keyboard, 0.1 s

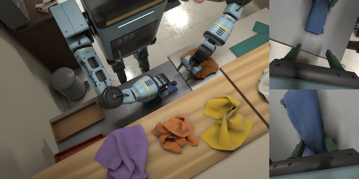R 100 1029 373, 0 100 0, 47 0 -88, 58. L 254 969 486, -34 93 -17, -60 -7 80, 80. Base. Camera 1045, -5 93 37, 100 6 0

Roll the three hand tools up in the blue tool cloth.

R> r1 x2
